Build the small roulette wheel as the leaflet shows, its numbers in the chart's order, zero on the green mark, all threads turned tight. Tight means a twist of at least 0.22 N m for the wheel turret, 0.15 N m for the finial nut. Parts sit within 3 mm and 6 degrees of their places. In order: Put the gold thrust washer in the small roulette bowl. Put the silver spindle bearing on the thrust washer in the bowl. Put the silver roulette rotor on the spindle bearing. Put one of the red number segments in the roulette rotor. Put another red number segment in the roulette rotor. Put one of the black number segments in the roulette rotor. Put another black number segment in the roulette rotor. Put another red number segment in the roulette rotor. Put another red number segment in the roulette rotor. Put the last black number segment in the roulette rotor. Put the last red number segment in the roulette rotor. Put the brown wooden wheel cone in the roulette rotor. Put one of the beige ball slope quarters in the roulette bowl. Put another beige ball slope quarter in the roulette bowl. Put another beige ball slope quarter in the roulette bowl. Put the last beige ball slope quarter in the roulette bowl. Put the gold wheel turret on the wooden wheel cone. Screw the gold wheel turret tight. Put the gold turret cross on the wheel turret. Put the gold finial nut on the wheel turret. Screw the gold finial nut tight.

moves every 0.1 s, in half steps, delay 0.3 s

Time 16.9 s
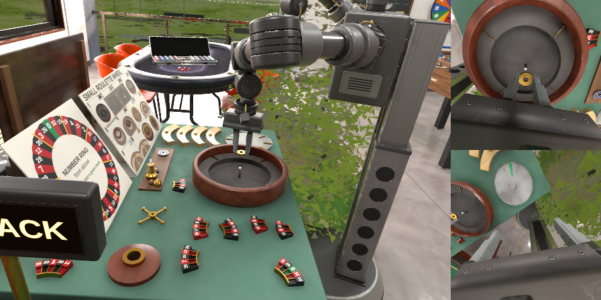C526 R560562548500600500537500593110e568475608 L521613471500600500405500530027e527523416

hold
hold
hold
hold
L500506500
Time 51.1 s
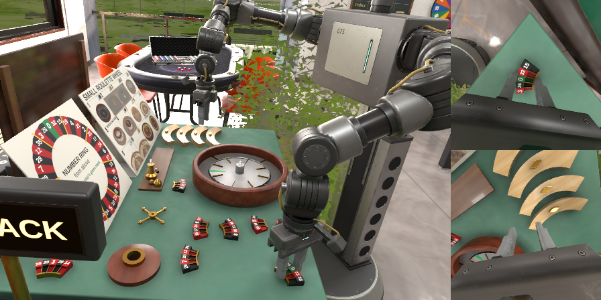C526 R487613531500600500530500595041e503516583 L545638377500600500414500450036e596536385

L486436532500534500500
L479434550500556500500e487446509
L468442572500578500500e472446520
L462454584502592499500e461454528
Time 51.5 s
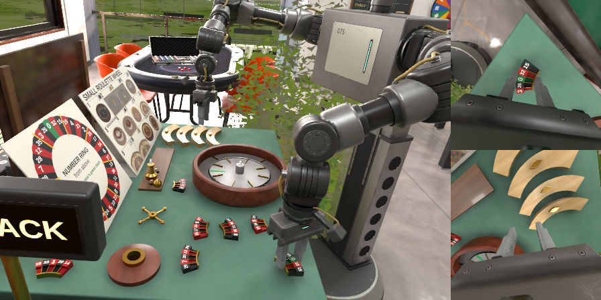C526 R487613531500600500530500595041e503516583 L544630378500600500410500456036e597532385

L457468592502600499500e452464536
L459480593500602500500e449470542
L460490595500604500500
L458492596500606500500e448490547
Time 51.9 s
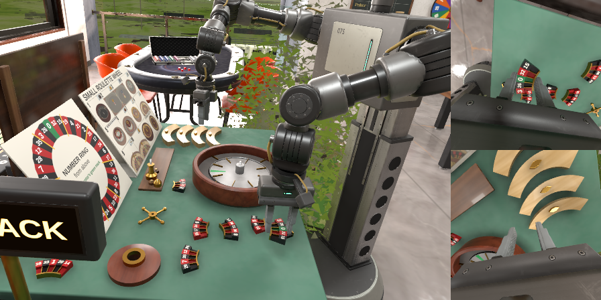C526 R487613531500600500530500595041e503515583 L537619393500600500400500510036e593522388

L457496595500604500500
L455498596500606500500
L457498595500606500500
L457500595501604502500e450500560
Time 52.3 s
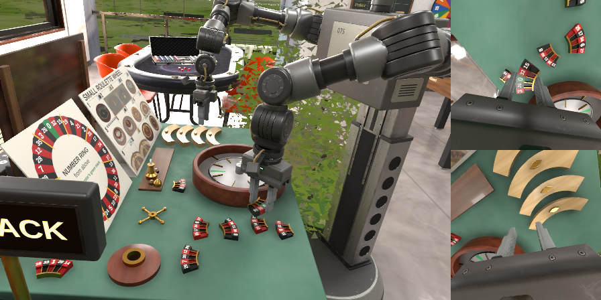C526 R487613531500600500530500595041e502516583 L530617409500600500425500566036e582518397

L459500593501604502500e450504565
L459500593501604502500e452496571
L459500593500604500500e450494582
L457498595500606500500e455502581
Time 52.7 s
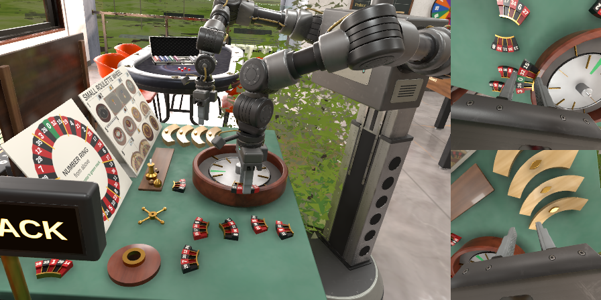C526 R487613531500600500530500595041e503516583 L520617430500600500496500600036e571516409

L457500595500606500500
L459502593501602502500e463510583
L461502587500596503500e467508585
L467504575500586503500e475512572
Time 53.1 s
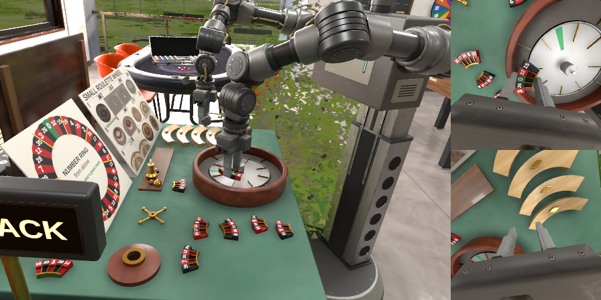C526 R487613531500600500530500595041e503516583 L513617446500600500556500583036e562516424

L471502560500570500500e481512563
L478506548500554500500e485522548
L486512532500536500500e490524534
L492520520500524500500e493528522
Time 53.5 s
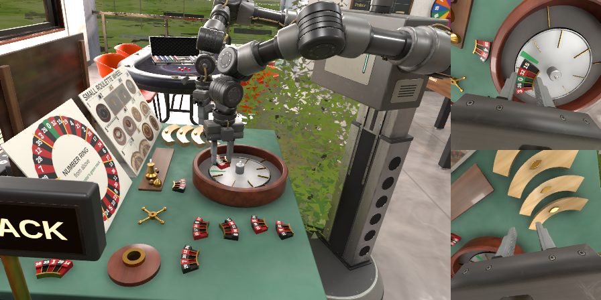C526 R487613531500600500530500595041e503516583 L505618465500600500597500525036e556518441

L496520508e495518511
L500514503e498510504
Le500506500
hold
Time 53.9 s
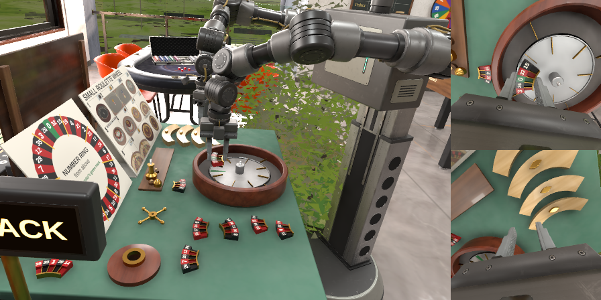C526 R487613531500600500530500595041e503516583 L502621471500600500600500502036e553522448

L500500500
hold
hold
L499508498
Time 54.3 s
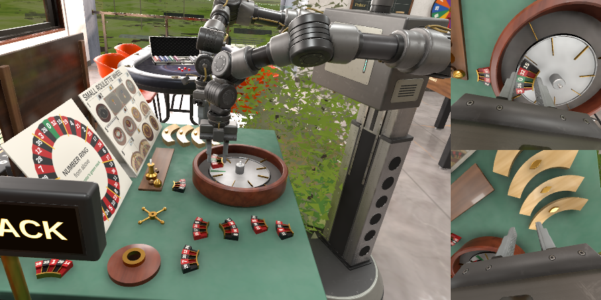C526 R487613531500600500530500595041e503516583 L502622471500600500600500502036e553524449

L496516498
L496522498
L497520500
L500516500e497518500
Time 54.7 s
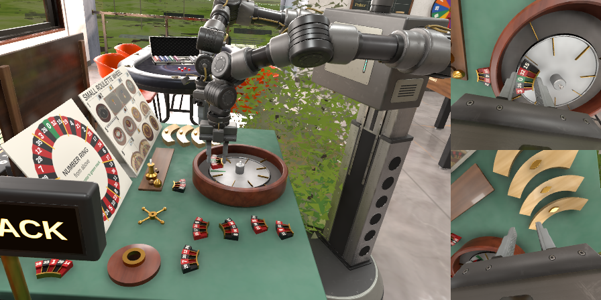C526 R487613531500600500530500595041e503516583 L502623471500600500600500502036e553524449

L502512499e499520496
L504508499
L504506499
L503504500
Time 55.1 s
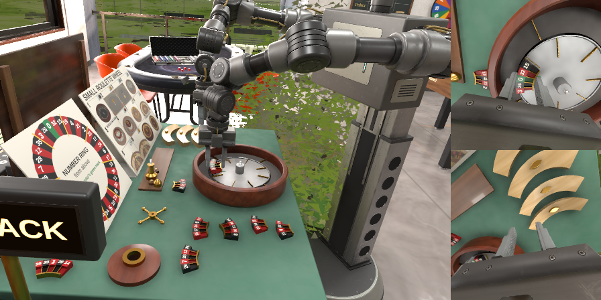C526 R487613531500600500530500595041e503516583 L501627471500600500600500502036e553528450

L503506500
L500504500
L500504500
hold
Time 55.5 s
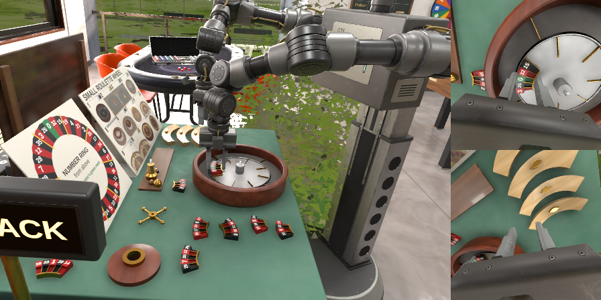C526 R487613531500600500530500595041e502516583 L502628471500600500600500502036e553530449

hold
hold
L500500500500500500513
hold
hold
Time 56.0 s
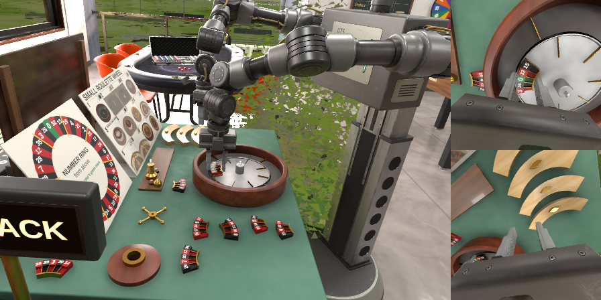C526 R487613531500600500530500595041e502516583 L502629471500600500600500502036e553531449

hold
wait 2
L500490500
L500480500
L500470497
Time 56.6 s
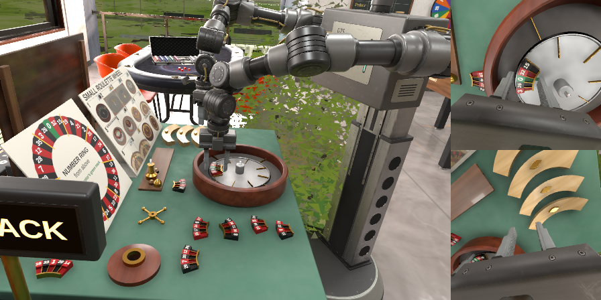C526 R487613531500600500530500595041e502516583 L502629471500600500600500502049e553531449

L505464494
L513466476500498500500
L524472458500496500500
L536480433500494500500
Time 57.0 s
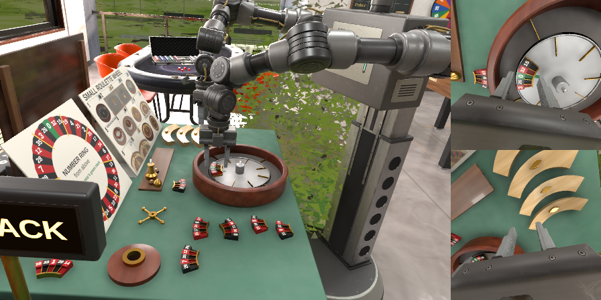C526 R487613531500600500530500595041e502516583 L502626471500600500600500502049e553528449

L547488415500494500500
L558492395500492500500
L565496385500492500500
L567500381500492500500
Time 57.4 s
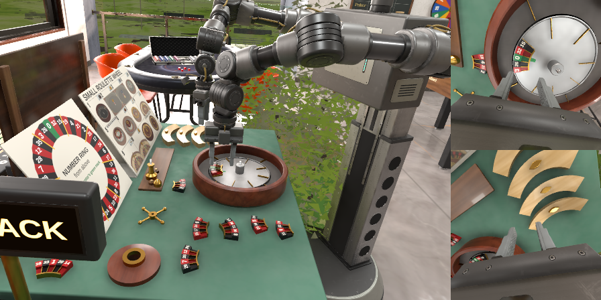C526 R487613531500600500530500595041e502516583 L507620461500600500600500504049e555523439

L568502382502492499500
L563506389502492499500
L557510401500492500500
L545516421499494498500
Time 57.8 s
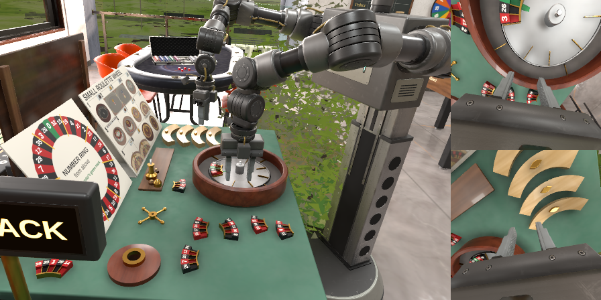C526 R487613531500600500530500595041e502516583 L517619442499600500600501509049e565519417

L534520441499496498500
L519528464
L510532483500498500500
L503528493
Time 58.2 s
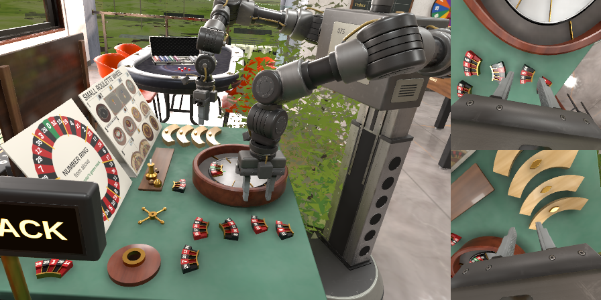C526 R487613531500600500530500595041e502516583 L530622420500600500599500514049e577519401

L502518499
hold
hold
hold
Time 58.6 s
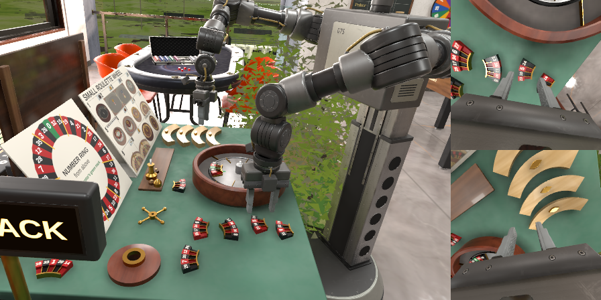C526 R487613531500600500530500595041e503516583 L532627417500600500599500516049e580523399

hold
L500506500
L499514498
L499526498
L500534497
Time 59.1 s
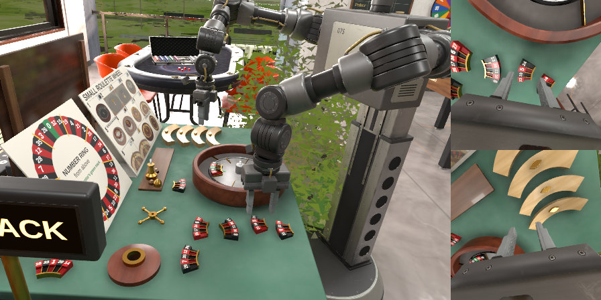C526 R487613531500600500530500595041e502516583 L532628417500600500599500516049e579524399

L502538499
L500534500
L501524502
L501516502
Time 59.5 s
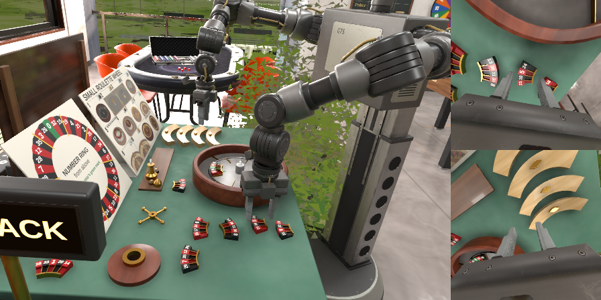C526 R487613531500600500530500595041e502516583 L532632417500600500599500516049e579527399

hold
hold
hold
L500500500500500500460
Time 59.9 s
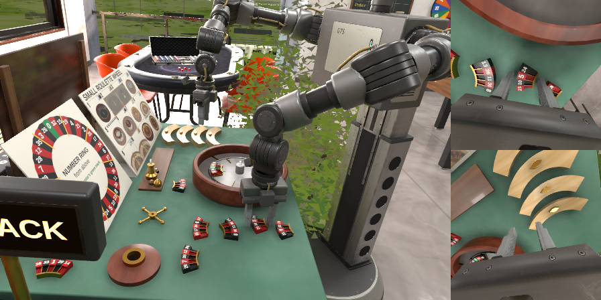C526 R487613531500600500530500595041e502516583 L532638416500600500599500516049e578530400

L500500500500500500460
L500500500500500500460
L500500500500500500460
hold
hold
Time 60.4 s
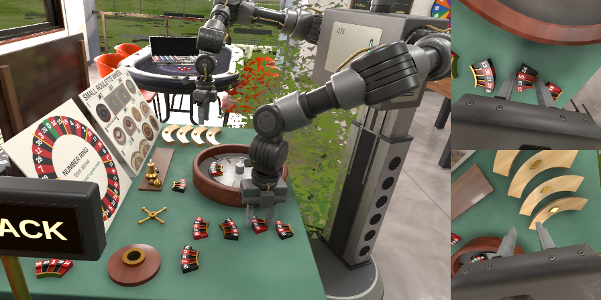C526 R487613531500600500530500595041e502516583 L532638416500600500599500516037e578531400

L500498500
L501490502
L501480502500498500500
L501462504500492500500
L501444509500484500500
L503432522500468500500
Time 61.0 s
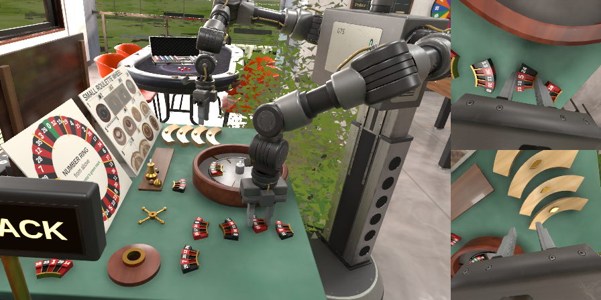C526 R487613531500600500530500595041e502516583 L532637417500600500599500516036e578530400

L507430534500448500500
L509438547500428500500
L508450556500414500500e494478509
L508466563502402499500
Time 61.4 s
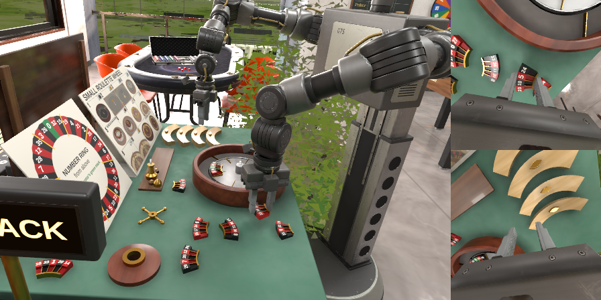C526 R487613531500600500530500595041e502516583 L532626419500600500595500531036e580525399

L509476567502394499500
L510486569502390499500
L510494569500390500500e476504525
L511500571500390500500e470498534
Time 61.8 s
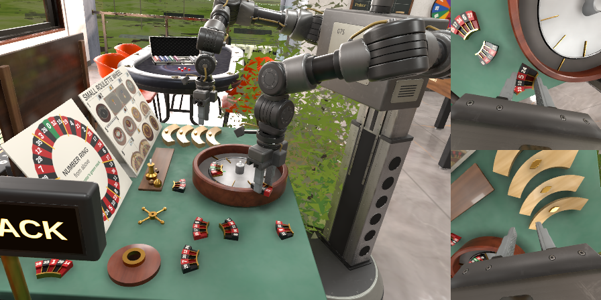C526 R487613531500600500530500595041e503516583 L534617431499600500561500579036e579520399

L511502571500390500500e472504533
L511504571502390499500e471500535
L510506569502390499500e469502539
L510504569500390500500e469502542
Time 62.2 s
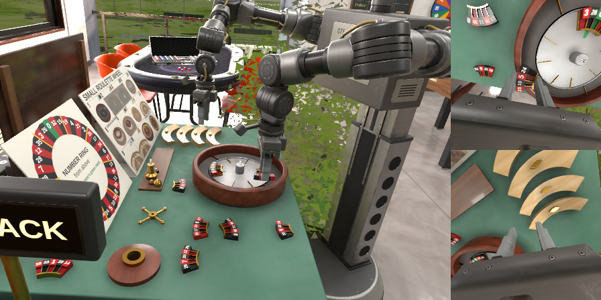C526 R487613531500600500530500595041e503516583 L536616444499600500491500600036e575521404

L512508568500392500500e468500548
L509506565500400500500e471502543
L506506557500410500500e475510537
L506508547502424499500
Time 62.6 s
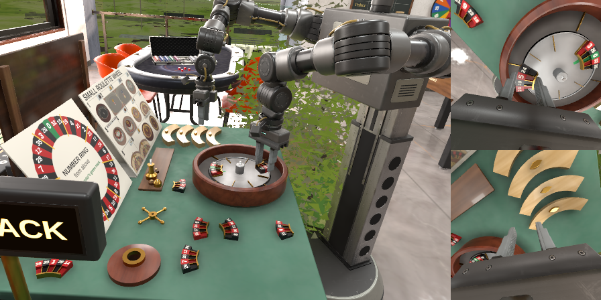C526 R487613531500600500530500595041e502516583 L538617458500600500425500567036e569522411

L507510537502440499500
L505514524500460500500
L503520515500476500500
L500520507500488500500
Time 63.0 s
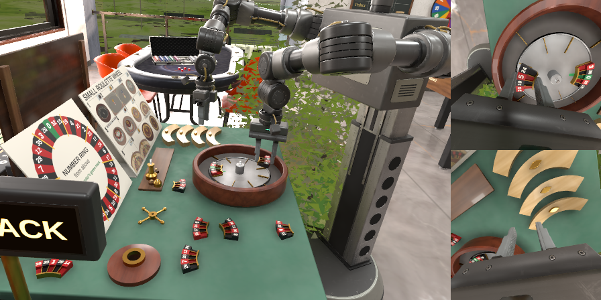C526 R487613531500600500530500595041e503516583 L539618469500600500401500515036e564524419

L500514503
hold
L502502499
hold
